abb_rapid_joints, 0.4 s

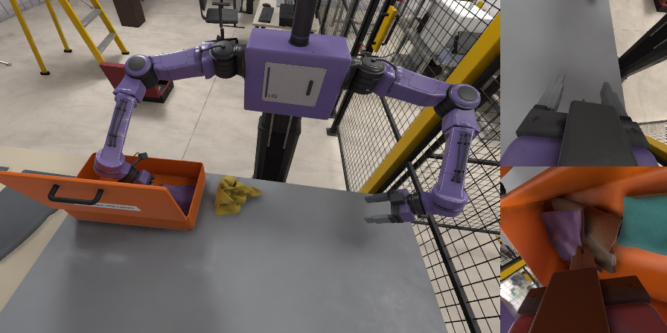R joints 72 77 84 80 -31 -84 11, 461 -424 909, -3 54 -84, 4 -84 -54, 3. L joints 86 81 73 97 -21 -84 -76, 426 322 969, -13 -69 -71, -98 18 0, 71. Torso joints 836. Base. Camera 858 -63 1657, -62 -5 -78, -14 99 4
T_ROB_R: MoveAbsJ [71.8,76.9,84.5,79.5,-30.8,-83.5,10.6], vmax, fine, tool0;
T_ROB_R: g_MoveTo 3.0;
T_ROB_L: MoveAbsJ [85.9,80.7,73.1,96.8,-21.3,-84.2,-76.4], vmax, fine, tool0;
T_ROB_L: g_MoveTo 70.6;
Set_torso [835.6];
Set_base [0.0,0.0,0.0];

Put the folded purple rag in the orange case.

T_ROB_R: MoveAbsJ [71.1,76.0,83.9,76.4,-30.2,-83.5,7.9], vmax, fine, tool0;
T_ROB_R: g_MoveTo 0.0;
Set_base [-0.2,0.0,0.0];
